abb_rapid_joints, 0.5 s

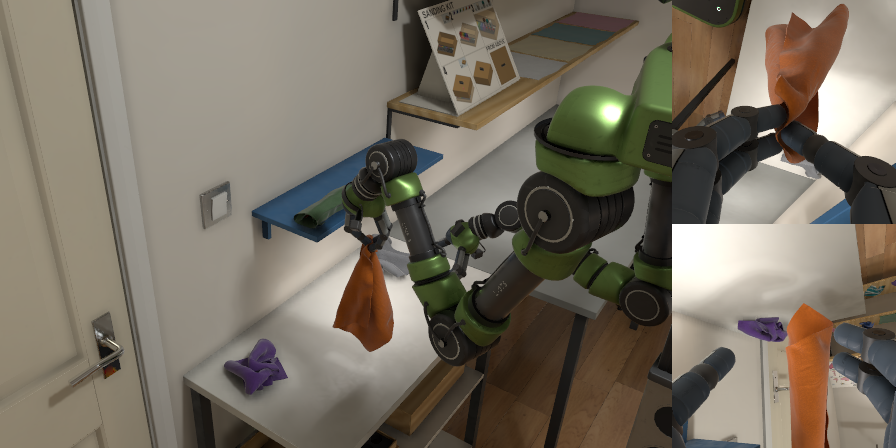R joints 6 -14 119 31 -51 -154, 490 -112 187, 26 72 -65, -94 34 0, 70, tips 0 -44 145, 12 43 146, -12 43 147. L joints -14 20 125 -9 -108 -147, 529 91 353, 0 -26 -97, 94 33 -9, 0, tips 0 7 143, 12 -7 145, -12 -7 145. Torso joints 715. Camera -189 1071 1093, 55 -67 -50, -76 -64 1
T_ROB_R: MoveAbsJ [5.6,-14.4,118.7,31.3,-51.5,-153.9], vmax, fine, tool0;
T_ROB_R: g_MoveTo 70.2;
T_ROB_R: Set_thumb [0.0,-44.3,145.4];
T_ROB_R: Set_index [11.5,43.2,146.2];
T_ROB_R: Set_middle [-11.5,42.8,146.6];
T_ROB_L: MoveAbsJ [-13.9,20.2,124.8,-9.4,-108.5,-147.0], vmax, fine, tool0;
T_ROB_L: g_MoveTo 0.0;
T_ROB_L: Set_thumb [0.0,6.8,142.7];
T_ROB_L: Set_index [11.5,-7.0,144.8];
T_ROB_L: Set_middle [-11.5,-6.6,145.2];
Set_torso [714.6];

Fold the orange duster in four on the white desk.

T_ROB_R: g_MoveTo 70.4;
T_ROB_R: Set_thumb [0.0,-44.6,145.4];
T_ROB_R: Set_index [11.5,43.3,146.1];
T_ROB_R: Set_middle [-11.5,42.7,146.6];
T_ROB_L: Set_thumb [0.0,1.9,140.7];
T_ROB_L: Set_index [11.5,-3.4,143.3];
T_ROB_L: Set_middle [-11.5,-2.6,143.9];
